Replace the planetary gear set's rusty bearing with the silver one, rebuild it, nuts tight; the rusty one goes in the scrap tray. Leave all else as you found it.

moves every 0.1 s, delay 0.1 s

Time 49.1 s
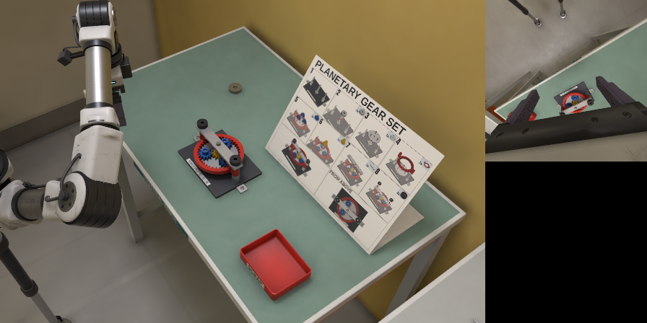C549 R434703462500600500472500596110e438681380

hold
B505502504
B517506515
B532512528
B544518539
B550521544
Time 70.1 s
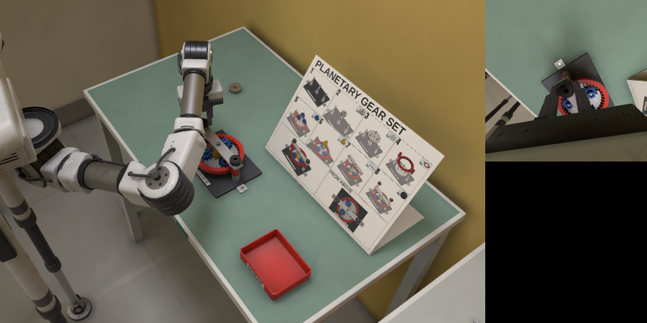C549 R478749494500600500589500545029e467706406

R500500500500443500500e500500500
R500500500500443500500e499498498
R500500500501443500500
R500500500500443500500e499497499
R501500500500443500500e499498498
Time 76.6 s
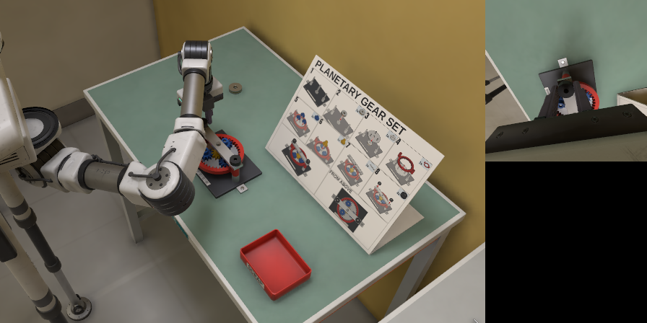C549 R478749494500600500572500570029e466705406

R500499501500444500500e499498498
R500499501500443500500e499497499
R500499500501443500500
R500499500501443500500e499499499
R500499500500443500500e499497499
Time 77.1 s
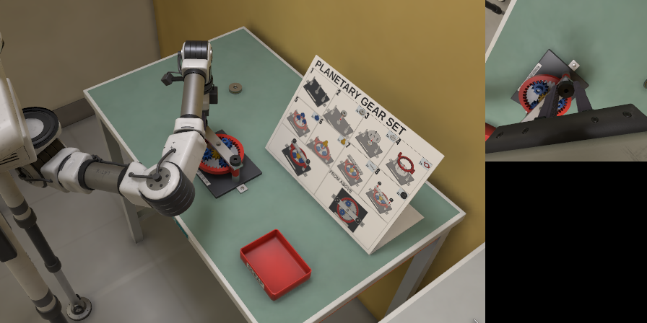C549 R478749494500600500480500598029e467706406

R500499500500443500500e498494499
R500499500500446500510e499497499
R500499500500460500500
R500499500500477500500
R500500500500492500500
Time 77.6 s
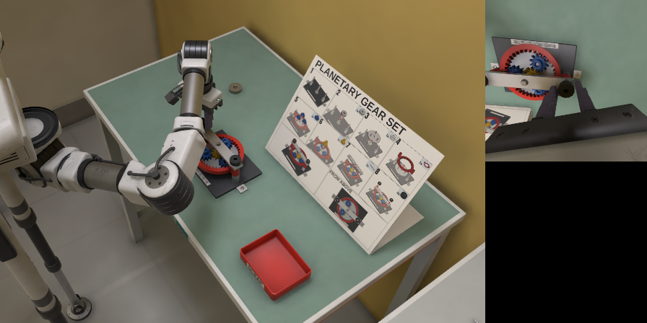C549 R478749494500600500417500555039e467706406

R500501500500505500500
R500500500500526500500
R500500500500545500500
R500500500500554500500e492479498
R500500500500556500500
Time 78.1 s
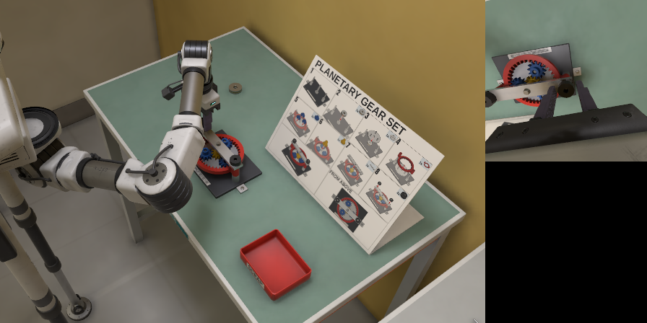C549 R478749494500600500446500584039e466703406

R500500500500557500500
R500499500501557500500e497494499
R500500500501556500500
R500500500500556500500e500500499
R500500500500556500500e500500499
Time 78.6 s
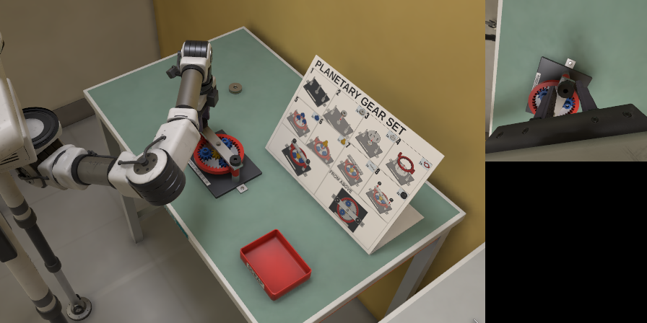C549 R478749494500600500551500586039e463695405

R500500501500556500500e500500500
R500500500500556500500e500500500
R500500500500556500500e500500500
R500500500500557500500e502504499
R500500499500557500500
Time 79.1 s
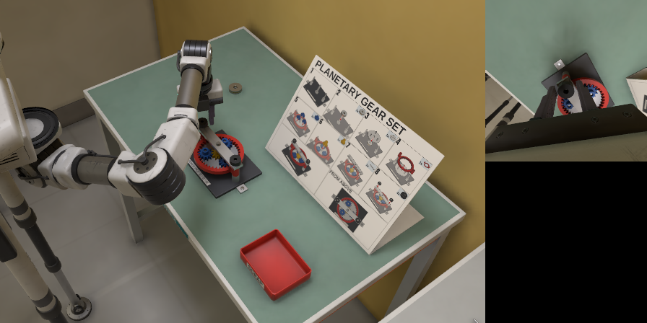C549 R478749494500600500599500514039e463695405

R500500500500556500500e501502500
R500500500500556500500e499499500
R500500501500556500500e501502500
R500500500500557500500e499498500
R500500500500556500500e501503499
